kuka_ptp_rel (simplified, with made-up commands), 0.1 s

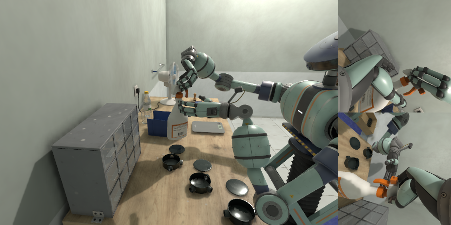R joints 94 26 -53 70 -62 77 78, 640 -31 405, 58 55 -60, -69 72 0, 18, tips 16 29 124, 24 62 126, 5 61 125, -12 55 122. L joints 45 12 -32 128 3 -75 123, 590 13 358, 56 -83 1, -82 -56 9, 89, tips 15 5 124, 21 -99 125, 4 -99 125, -12 -100 122. Torso joints 413. Camera 599 742 603, 11 -92 -38, -99 -11 -1

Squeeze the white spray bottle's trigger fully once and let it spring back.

R: PTP_REL {A1 0.00, A2 0.04, A3 0.01, A4 0.09, A5 0.00, A6 -0.02, A7 0.04}
R: GRIP(2.5)
L: PTP_REL {A1 0.13, A2 -0.10, A3 -0.02, A4 -0.12, A5 -0.01, A6 -0.03, A7 -0.02}
L: GRIP(89.6)
